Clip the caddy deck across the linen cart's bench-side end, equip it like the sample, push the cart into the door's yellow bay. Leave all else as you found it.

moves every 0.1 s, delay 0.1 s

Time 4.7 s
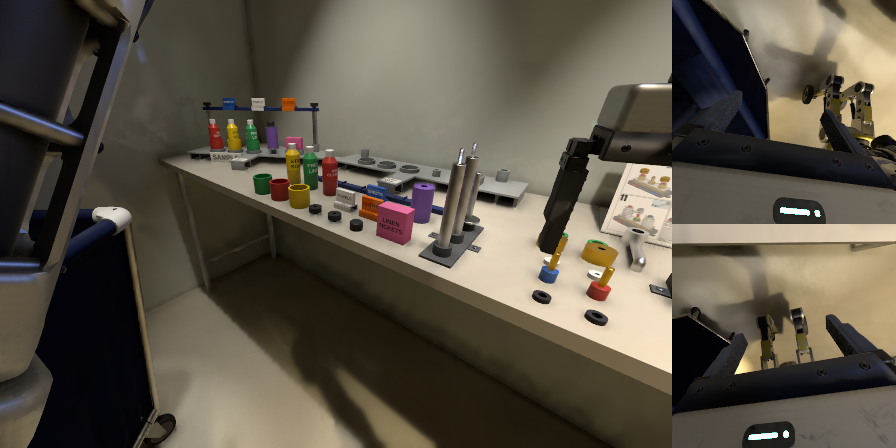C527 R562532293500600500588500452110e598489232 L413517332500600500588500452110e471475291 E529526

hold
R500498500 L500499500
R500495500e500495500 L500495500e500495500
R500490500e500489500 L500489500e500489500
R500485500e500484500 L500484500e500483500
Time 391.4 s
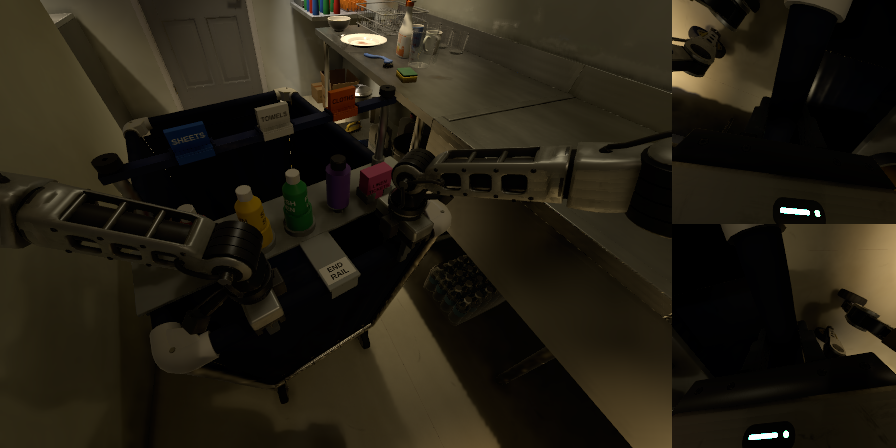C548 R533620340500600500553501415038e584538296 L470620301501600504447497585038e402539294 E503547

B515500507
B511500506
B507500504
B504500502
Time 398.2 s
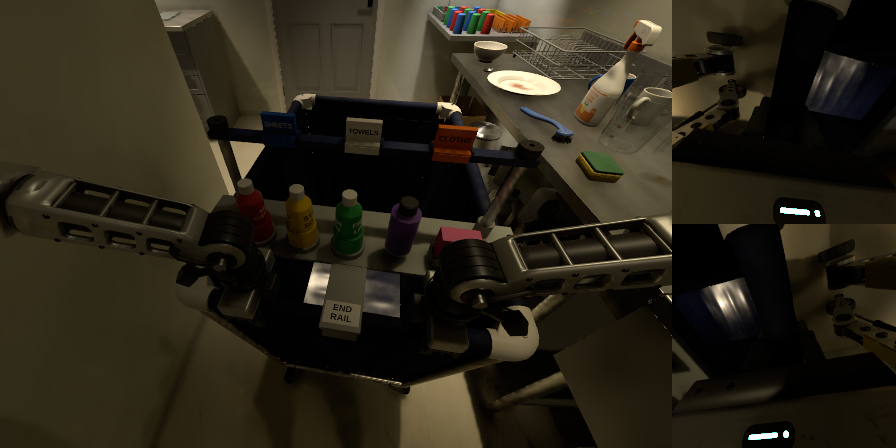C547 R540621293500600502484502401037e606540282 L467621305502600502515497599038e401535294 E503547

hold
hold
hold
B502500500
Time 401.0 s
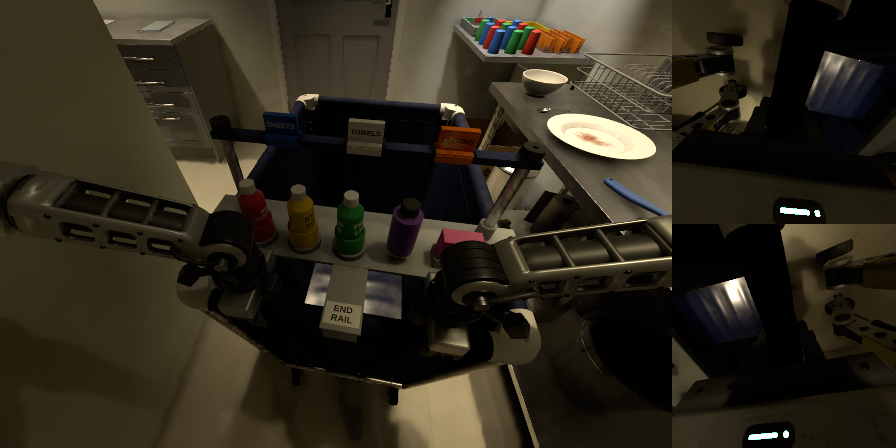C547 R540621292500600502483502401038e607540278 L467621305503600502517497598038e401535290 E503547

B570500504
B572500504
B573500505
B573501505
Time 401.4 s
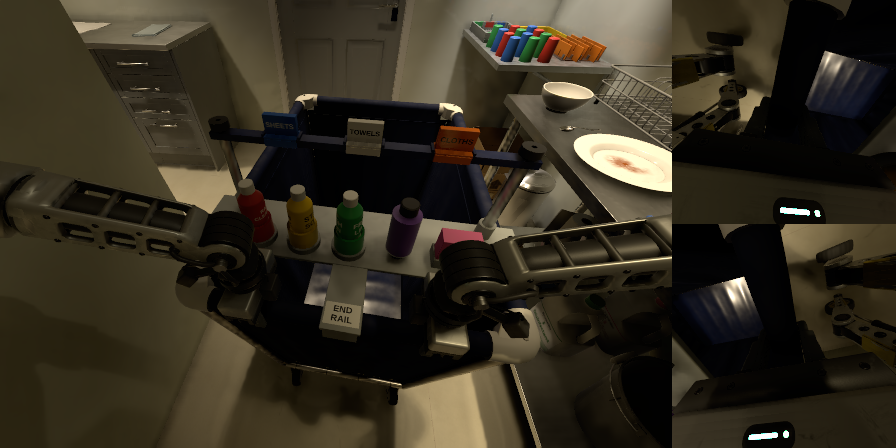C547 R540621292500600502483502401038e607540282 L467621305503600502517497599038e401535294 E503547

B574501505
B574500504
B575500504
B575500505
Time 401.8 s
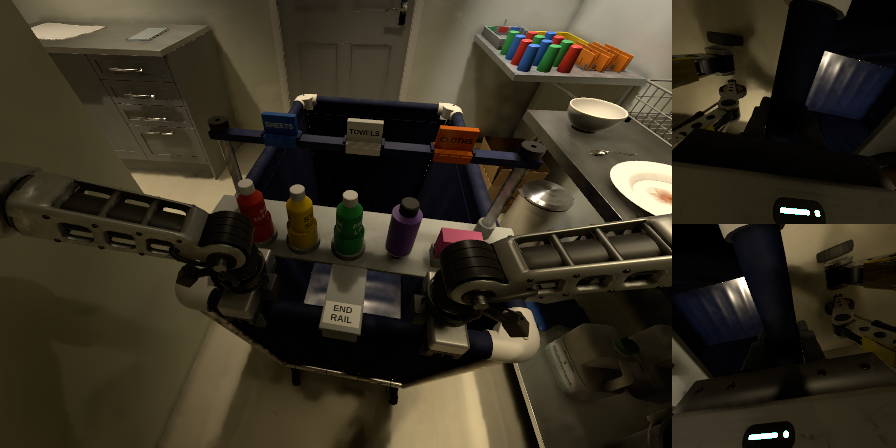C547 R540621293500600502484502401038e607540277 L467621305503600502516497599038e401535290 E503547

B575500505
B575500504
B575501504
B575501505
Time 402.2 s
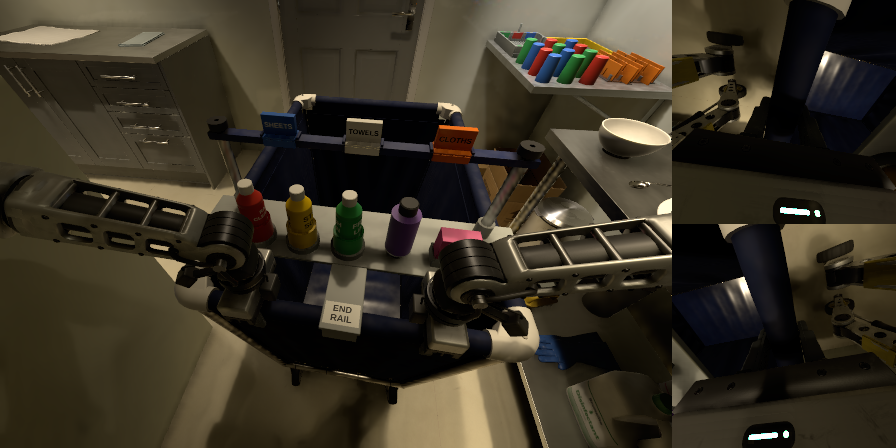C547 R540621293500600502484502401038e606540278 L467621305503600502516497599038e401535290 E503547

B574500505
B573500504
B572500504
B571500504
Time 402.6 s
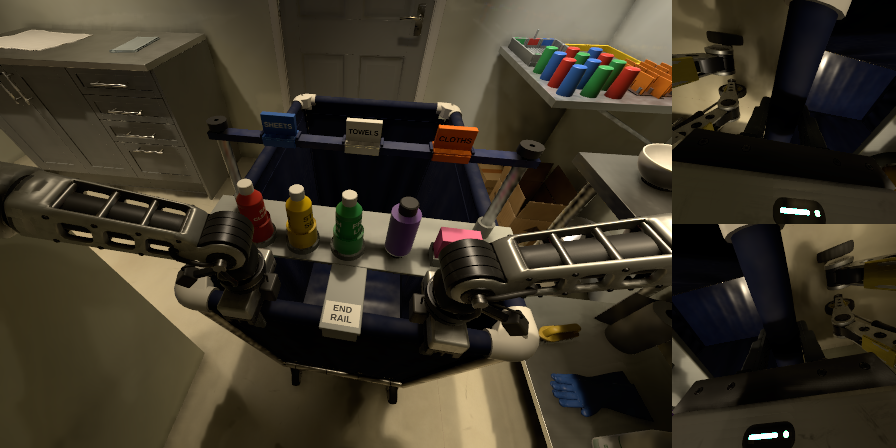C547 R540621293500600502484502401038e606540278 L467621305503600502516497599038e401535290 E503547

B570500505
B569501505
B568501504
B566500504
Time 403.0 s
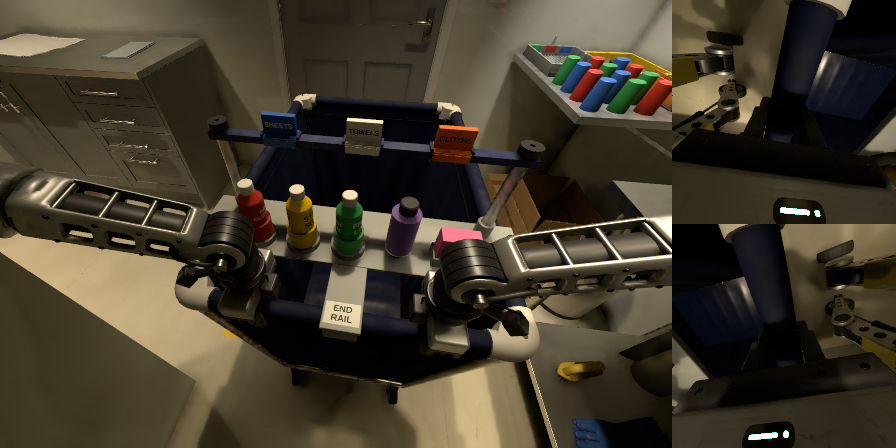C547 R540621293500600502484502401038e606540278 L467621305503600502516497599038e401535290 E503547

B563500504
B561500504
B560500503
B558500503
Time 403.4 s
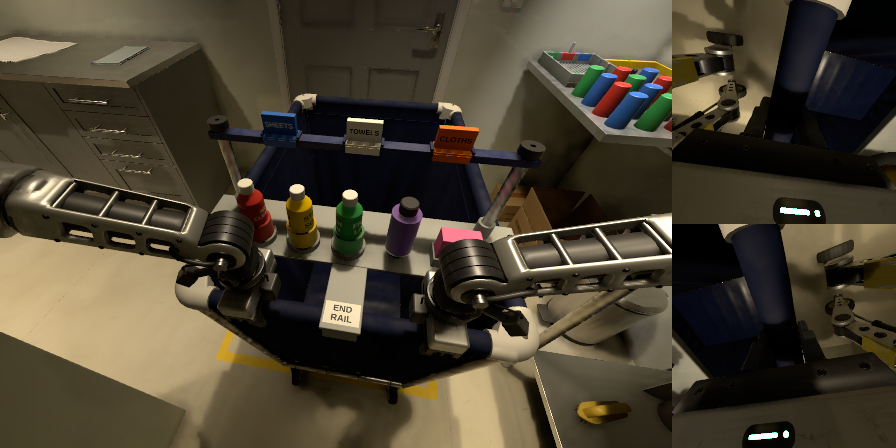C547 R540621293500600502484502401038e607540278 L467621305503600502516497599038e401535291 E503547

B555500504
B553500504
B550501503
B548501503
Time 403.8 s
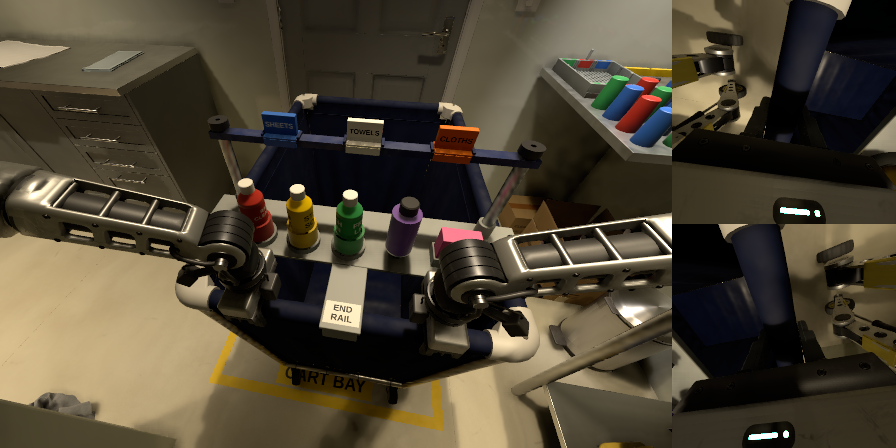C547 R540621293500600502484502401038e606540279 L467621305503600502516497599038e401535291 E503547

B545500503
B542500503
B539500502
B536500502
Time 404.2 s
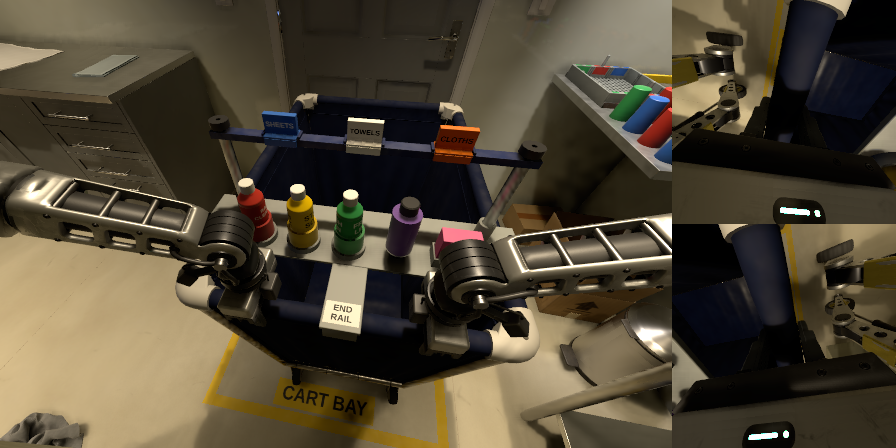C548 R540621293500600502483502401038e607540282 L467621305503600502517497599038e401535294 E503547

B532500502
B529500502
B526500502
B523500501
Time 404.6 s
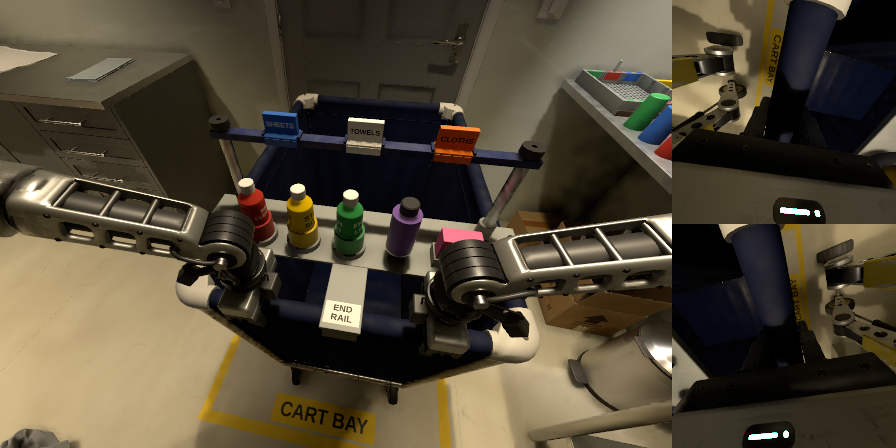C548 R540621293500600502483502401038e607540280 L467621305503600502517497599038e401535292 E503547

B520500501
B517500501
B513500501
B509500501
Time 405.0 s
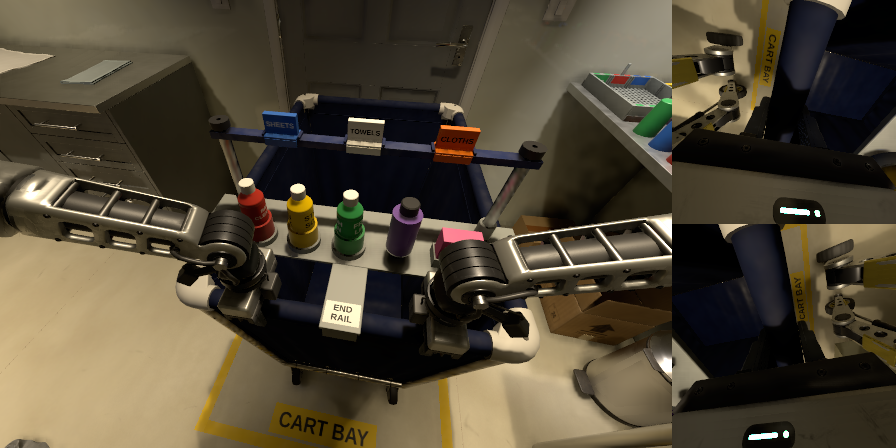C548 R540621292500600502483502401038e607540281 L467621305503600502517497599038e401535293 E503547

B506500501
hold
hold
hold
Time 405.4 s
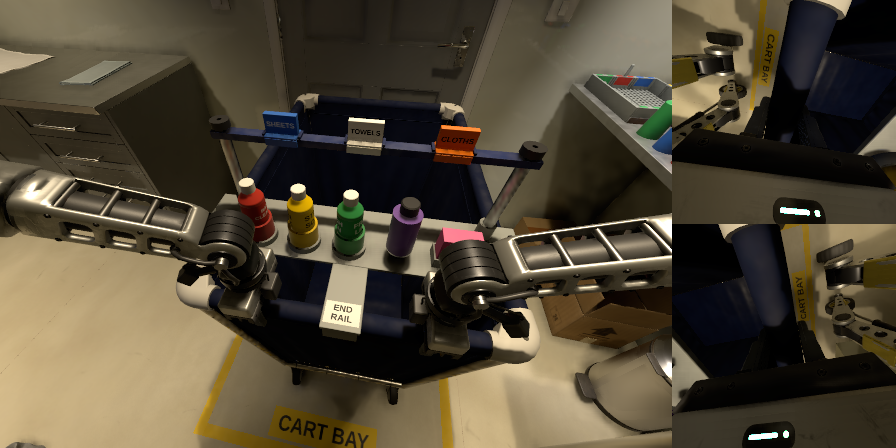C548 R540621292500600502483502401038e607540282 L467621305503600502517497598038e401535294 E503547

R499500499500500500528 L499500499500500500528
hold
R500500499
hold
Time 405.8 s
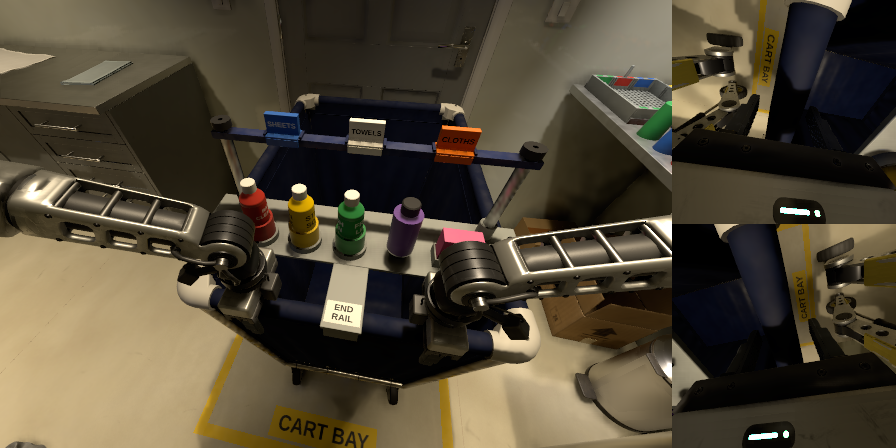C547 R540621292500600502482502402066e607541282 L467621305503600502518497598066e401535294 E503547

R500498500 L501498501
R500493499 L500493500
R500485500 L500485500
R500476500 L500475500
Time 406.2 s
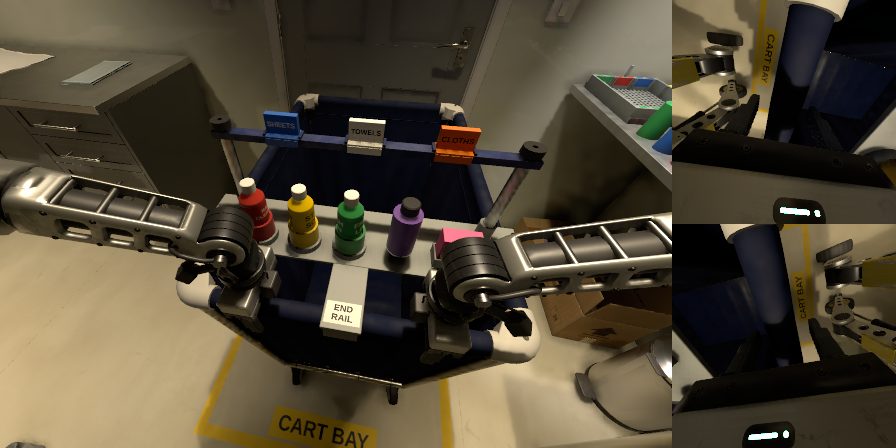C547 R540619292500600502483502401066e607540281 L467619305503600502517497599066e401534294 E503547

R500466500 L500466500
R500459500 L500459500
R500458500 L500458500
R500462499e504478498 L500462500e496479495
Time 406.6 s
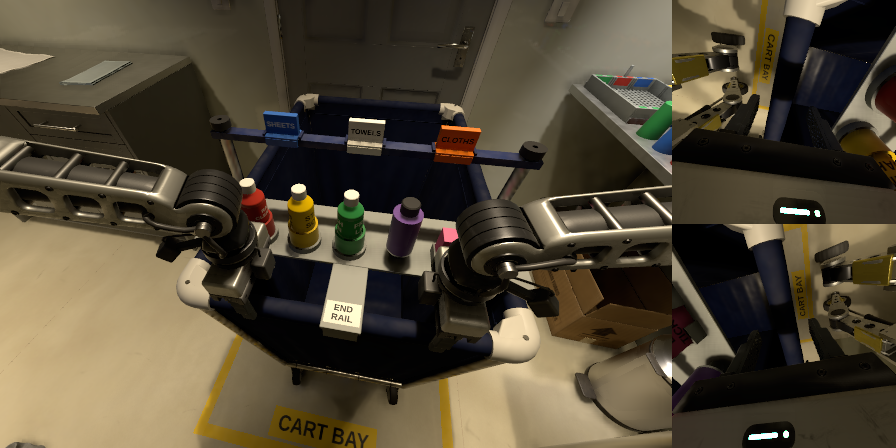C547 R540603293500600502483502401066e609533280 L467603305503600503517497598066e398528292 E503547

R500470500e502480498 L500470500
R500480500e500487499 L500480500
R500489500e501494499 L500489500
R500496500e499499500
